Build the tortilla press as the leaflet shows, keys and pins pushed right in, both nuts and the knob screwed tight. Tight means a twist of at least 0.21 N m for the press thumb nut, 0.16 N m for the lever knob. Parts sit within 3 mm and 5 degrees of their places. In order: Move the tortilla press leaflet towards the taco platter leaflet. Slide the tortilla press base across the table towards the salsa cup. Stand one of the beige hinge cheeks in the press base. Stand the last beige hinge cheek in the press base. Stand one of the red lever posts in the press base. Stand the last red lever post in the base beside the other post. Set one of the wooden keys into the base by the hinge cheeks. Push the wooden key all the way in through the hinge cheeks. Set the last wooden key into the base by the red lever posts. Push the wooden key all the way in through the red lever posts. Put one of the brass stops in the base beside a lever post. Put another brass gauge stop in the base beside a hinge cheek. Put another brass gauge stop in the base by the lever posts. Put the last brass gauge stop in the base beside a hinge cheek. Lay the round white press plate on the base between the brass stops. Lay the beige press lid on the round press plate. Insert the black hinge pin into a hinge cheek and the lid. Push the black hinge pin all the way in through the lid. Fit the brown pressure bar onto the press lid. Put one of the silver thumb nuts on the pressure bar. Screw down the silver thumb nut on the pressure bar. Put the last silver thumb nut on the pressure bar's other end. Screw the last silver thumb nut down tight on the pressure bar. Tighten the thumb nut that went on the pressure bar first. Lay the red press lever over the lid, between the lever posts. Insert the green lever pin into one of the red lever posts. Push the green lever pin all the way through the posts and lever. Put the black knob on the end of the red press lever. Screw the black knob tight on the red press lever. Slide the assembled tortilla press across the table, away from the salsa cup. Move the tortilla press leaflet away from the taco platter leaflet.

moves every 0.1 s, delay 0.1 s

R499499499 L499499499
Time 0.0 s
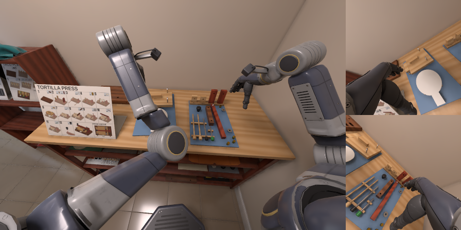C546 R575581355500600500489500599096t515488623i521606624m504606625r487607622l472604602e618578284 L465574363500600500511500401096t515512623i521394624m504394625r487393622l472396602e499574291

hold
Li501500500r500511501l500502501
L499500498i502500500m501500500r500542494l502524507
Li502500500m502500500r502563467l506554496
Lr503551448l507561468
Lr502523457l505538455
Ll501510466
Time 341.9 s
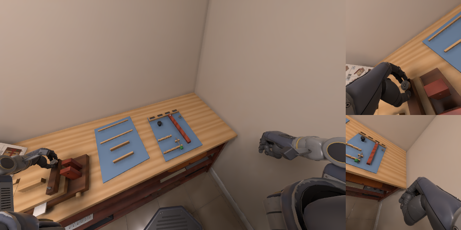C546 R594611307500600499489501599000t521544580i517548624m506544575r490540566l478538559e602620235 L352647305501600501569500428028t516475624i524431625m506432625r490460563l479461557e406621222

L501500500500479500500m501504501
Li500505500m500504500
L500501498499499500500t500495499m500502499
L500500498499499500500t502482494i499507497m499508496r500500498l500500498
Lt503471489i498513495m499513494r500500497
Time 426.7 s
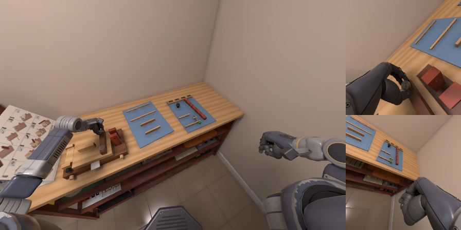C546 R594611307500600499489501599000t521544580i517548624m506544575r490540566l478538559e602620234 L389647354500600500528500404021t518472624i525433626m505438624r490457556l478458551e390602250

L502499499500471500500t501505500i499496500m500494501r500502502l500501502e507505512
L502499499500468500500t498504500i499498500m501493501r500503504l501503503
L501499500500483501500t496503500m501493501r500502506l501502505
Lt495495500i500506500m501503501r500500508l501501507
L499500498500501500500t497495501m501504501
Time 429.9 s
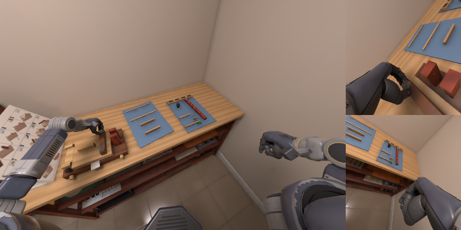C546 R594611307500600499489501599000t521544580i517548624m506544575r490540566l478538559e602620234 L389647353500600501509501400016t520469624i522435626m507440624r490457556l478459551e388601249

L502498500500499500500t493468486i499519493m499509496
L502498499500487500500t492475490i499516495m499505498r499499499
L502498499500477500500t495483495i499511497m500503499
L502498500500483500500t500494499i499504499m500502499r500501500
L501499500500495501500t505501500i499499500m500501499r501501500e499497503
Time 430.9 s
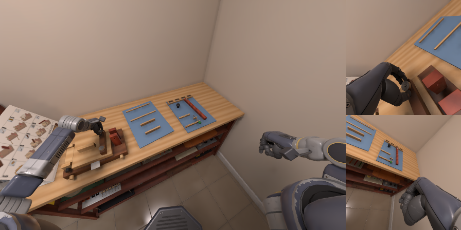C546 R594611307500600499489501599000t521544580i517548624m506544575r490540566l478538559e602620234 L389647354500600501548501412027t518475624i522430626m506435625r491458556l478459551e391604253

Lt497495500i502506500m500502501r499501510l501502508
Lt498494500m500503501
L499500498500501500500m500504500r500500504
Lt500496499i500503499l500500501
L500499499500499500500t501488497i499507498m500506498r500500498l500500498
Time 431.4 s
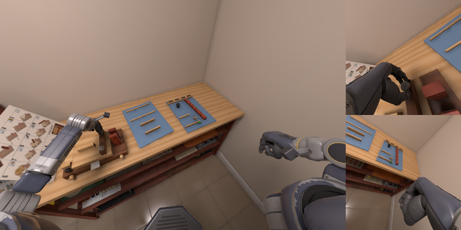C546 R594611307500600499489501599000t521544580i517548624m506544575r490540566l478538559e602620234 L390647354500600501558501419022t516472624i524435626m506434625r490460566l479461560e392604254

Lt501481494i498510496m500509496r500500497
Lt501481494i498511497m500510496r500500497l501500497
Lt501481494r500500497
Lr500500497l501499497
Lt501478492i498512496m499511496r500500497
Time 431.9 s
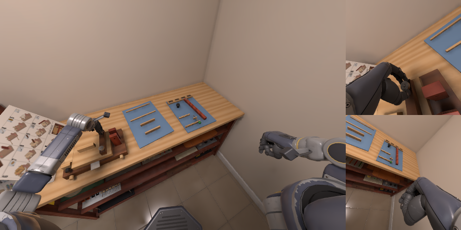C546 R594611307500600499489501599000t521544580i517548624m506544575r490540566l478538559e602620234 L390647354500600501559500419019t516470624i524437625m506436625r490460563l479461557e392604254

Lt503466485i497517493m499516493r500500497l500500498
L500499499500501500500t503464484i497519493m499517492r500499497l500500498
L499499498500510500500m499518492l500500498
L499499498500520500500t503464483i497519493r500499498l500499498e492493491
L498499498500524501500r500499498
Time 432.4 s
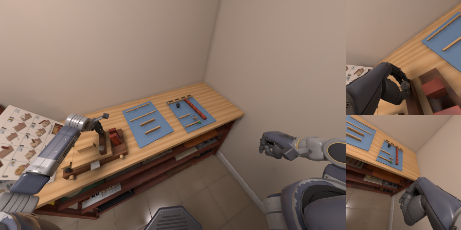C546 R594611307500600499489501599000t521544580i517548624m506544575r490540566l478538559e602620234 L389647353501600501547500412017t518469624i523437625m504437625r490459558l479460552e390603252

L498499499500525501500
L498499499500525500500t498465483i498521491r499499499l500499499
L499499499500523500500t495465483i498522491m501514493r499499499
L500498499501515500500
L500498499t490465483m501512494r500499499
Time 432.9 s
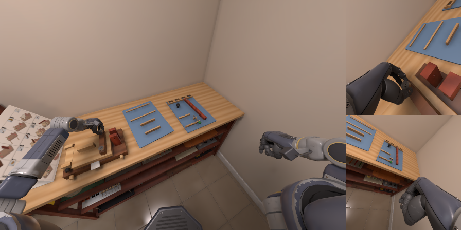C546 R594611307500600499489501599000t521544580i517548624m506544575r490540566l478538559e602620234 L389647354500600500511500401015t525469623i524436626m504441624r490458556l478459551e388600249

hold
Lt488465483
L500499499500500500500t495473489i498517494m501509496
L499499499500496500500t496491498i499506499m500503499e499497501
L499499499500492500500t501500500i499500500m500501500
L499499499500490500500t500499500
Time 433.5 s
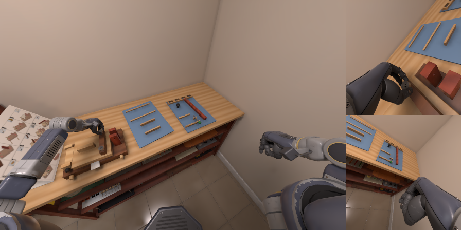C546 R594611307500600499489501599000t521544580i517548624m506544575r490540566l478538559e602620234 L389647354500600501514501401017t525470624i525435626m505440625r490457556l478458551e388600249

L499499500500489500500m500501499
L499499500500489500500
L499499500500491500500t489498500i500502500m502499501r500503510l501502509
L500500500500495500500t490492498i500505499m502501500r500503509l501502508
Lt494491498m501502499r500500503l500500502
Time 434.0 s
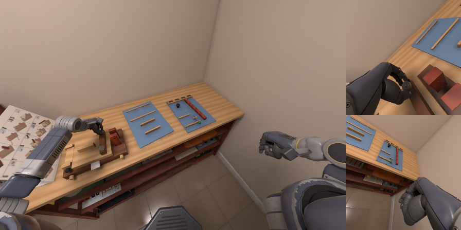C546 R594611307500600499489501599000t521544580i517548624m506544575r490540566l478538559e602620234 L388647354500600501532501405020t522473625i524436626m506439625r490460561l479460555e389602250

L499500499t502497500i500501500m499502499r500500496
L499500499500500500500t504501500i500498500m499500499r500498494l500499494
Lt503502500i500496500m499498500r500499496
Lt502503500i500495500m499497500r500498497
Lt501504500i500495500m499496500l500499499
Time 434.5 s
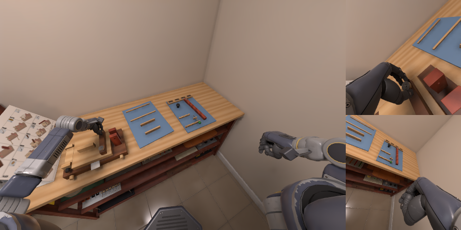C546 R594611307500600499489501599000t521544580i517548624m506544575r490540566l478538559e602620234 L388647354500600501532501405022t525474625i524435626m505439624r490458558l478459552e389602250

Lt496504500i499495500m500493500r500500502l500500502
Lt493502500i500497500m501494501r500501504l500501503
Lt492500500i500499500m502495501r500501503
Lt494499499r500503504l501502503
Lr500502504l501502503
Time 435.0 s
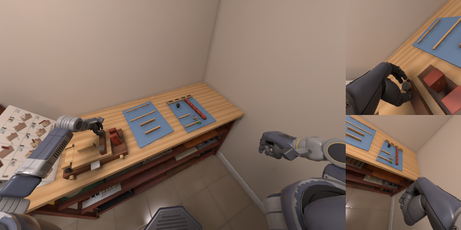C546 R594611307500600499489501599000t521544580i517548624m506544575r490540566l478538559e602620234 L388647354500600501532501405033t518478625i524429626m506430625r490459560l478460555e389602250

L500499499500501500500l501501503
L500499499500502500500t499500500r500500502
L500499499500500500500r500500502l500500501
Ll500500501
L501499499500499500500r500499501
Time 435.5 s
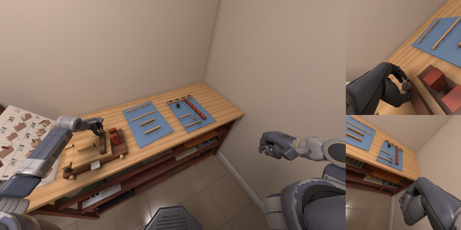C546 R594611307500600499489501599000t521544580i517548624m506544575r490540566l478538559e602620234 L388647354500600501532500405033t515477624i524429626m506429625r490461565l479462558e389601250

Lr500499501l500499501
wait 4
L500500499
hold
hold
hold
L502499498t500501500i500499500m500499500
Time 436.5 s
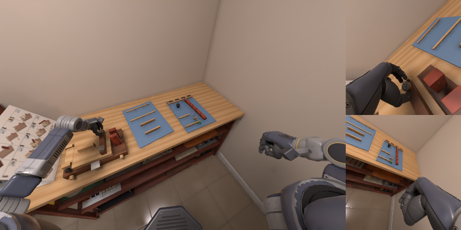C546 R594611307500600499489501599000t521544580i517548624m506544575r490540566l478538559e602620234 L388647354500600500532500405033t515477624i524429626m506429625r490460566l479461559e389602250

L504499498500497501500t499500500i500501500m500499500
L503500498500483501500m500500499e503503507
L502500499500470500500m500501500
L501499500500477500500
Lt501500500
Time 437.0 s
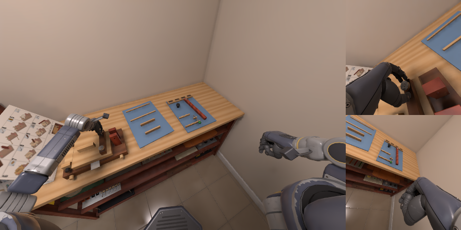C546 R594611307500600499489501599000t521544580i517548624m506544575r490540566l478538559e602620234 L389647354500600500559500419032t514477624i524430626m506429625r490460566l479461559e391603254

hold
Li500501500m500501500
Lt500499500
Lt500496500i500506500m500504500
Li500506500m500505500
